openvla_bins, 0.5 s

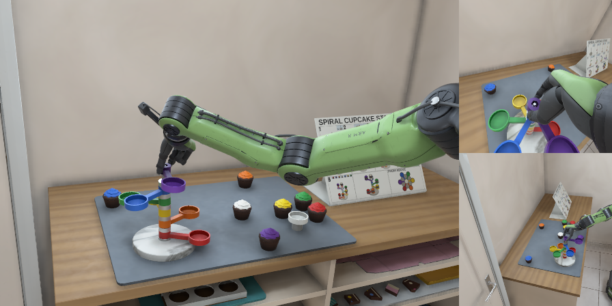R -164 35 1175, -44 78 45, 43 -26 86, 14, tips 15 26 124, 15 66 125, 6 45 62, -10 44 56. Base. Camera 671, 5 -94 -34

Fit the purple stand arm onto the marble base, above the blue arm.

127 143 133 128 128 128 0 128 128 128 128 128 128 128 128 128 128 128 128 128 128 128
